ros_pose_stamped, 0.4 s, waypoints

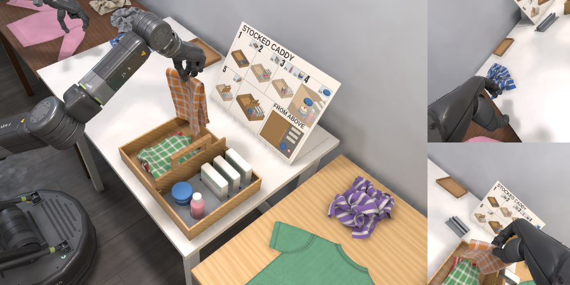R 621 -436 1131, 0 0 -100, 100 4 0, 0, tips 14 37 125, 24 51 126, 7 52 126, -10 43 56, -22 41 51. L 542 197 1002, 0 0 -100, -94 34 0, 48, tips 15 -15 124, 24 -79 125, 6 -78 125, -10 -40 66, -22 -39 59. Base. Camera 148 -1125 1805, 42 50 -76, 78 -63 1
right_pose: {position: {x: 0.6206, y: -0.4358, z: 1.1310}, orientation: {x: 0.693, y: 0.721, z: 0.000, w: 0.001}}
right_gripper: {position: 0.0000}
right_thumb: {thumb_x: 0.0139, thumb_y: 0.0371, thumb_z: 0.1251}
right_index: {index_x: 0.0242, index_y: 0.0506, index_z: 0.1257}
right_middle: {middle_x: 0.0070, middle_y: 0.0516, middle_z: 0.1256}
right_ring: {ring_x: -0.0098, ring_y: 0.0430, ring_z: 0.0558}
right_little: {little_x: -0.0217, little_y: 0.0415, little_z: 0.0510}
left_pose: {position: {x: 0.5420, y: 0.1971, z: 1.0019}, orientation: {x: -0.573, y: 0.820, z: 0.001, w: 0.000}}
left_gripper: {position: 0.0481}
left_thumb: {thumb_x: 0.0150, thumb_y: -0.0153, thumb_z: 0.1242}
left_index: {index_x: 0.0235, index_y: -0.0785, index_z: 0.1254}
left_middle: {middle_x: 0.0060, middle_y: -0.0782, middle_z: 0.1251}
left_ring: {ring_x: -0.0095, ring_y: -0.0399, ring_z: 0.0659}
left_little: {little_x: -0.0217, little_y: -0.0393, little_z: 0.0595}
base: {forward: 0.0000, left: 0.0000, turn_left: 0.000}

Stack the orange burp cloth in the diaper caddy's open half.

right_pose: {position: {x: 0.6233, y: -0.4617, z: 1.1102}, orientation: {x: 0.695, y: 0.719, z: 0.001, w: 0.002}}
right_thumb: {thumb_x: 0.0201, thumb_y: 0.0786, thumb_z: 0.1032}
right_index: {index_x: 0.0180, index_y: 0.0312, index_z: 0.1162}
right_middle: {middle_x: 0.0038, middle_y: 0.0326, middle_z: 0.1136}
right_ring: {ring_x: -0.0099, ring_y: 0.0432, ring_z: 0.0557}
right_little: {little_x: -0.0209, little_y: 0.0405, little_z: 0.0515}
left_pose: {position: {x: 0.5420, y: 0.1973, z: 1.0018}, orientation: {x: -0.575, y: 0.818, z: 0.000, w: 0.002}}
left_gripper: {position: 0.0478}
left_thumb: {thumb_x: 0.0152, thumb_y: -0.0156, thumb_z: 0.1242}
left_index: {index_x: 0.0235, index_y: -0.0781, index_z: 0.1253}
left_middle: {middle_x: 0.0060, middle_y: -0.0783, middle_z: 0.1250}
left_ring: {ring_x: -0.0096, ring_y: -0.0400, ring_z: 0.0654}
left_little: {little_x: -0.0216, little_y: -0.0393, little_z: 0.0596}
base: {forward: -0.0004, left: -0.0008, turn_left: 0.000}
